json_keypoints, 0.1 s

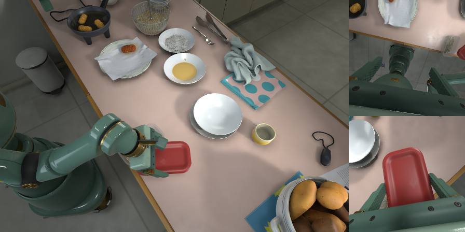R 476 -452 117, 44 -25 -86, -53 -85 -2, 97. L 411 -23 423, 0 0 -100, 0 -100 0, 110. Camera 385 -633 697, 30 41 -86, 82 -58 1
{"right": {"points": [422.8, -421.6, 219.8, 506.5, -402.3, 117.6, 445.1, -501.8, 115.4]}, "left": {"points": [411.2, -23.4, 543.4, 411.1, -88.5, 423.4, 411.0, 41.5, 423.4]}}

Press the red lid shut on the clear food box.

{"right": {"points": [414.9, -406.2, 219.0, 492.8, -377.8, 117.1, 452.1, -476.7, 114.5]}, "left": {"points": [411.1, -23.5, 543.3, 411.1, -88.6, 423.3, 411.0, 41.4, 423.3]}}
